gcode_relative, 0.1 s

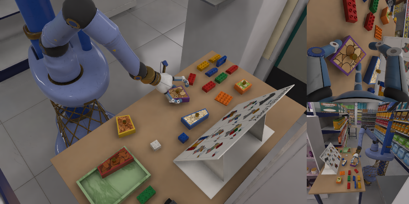R 393 416 49, 25 72 -65, 93 2 37, 75, tips 0 -51 147, 34 19 145, -39 25 146. Base. Camera 946 -70 873, -53 33 -78, 52 85 0

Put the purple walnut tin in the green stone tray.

G91 G1 X0.9 Y-1.5 Z7.5 A0.0 B0.0 C-0.2 S54.8
M100 (thumb) 0.0 0.9 -0.5
M100 (middle) -0.1 -1.0 -0.3
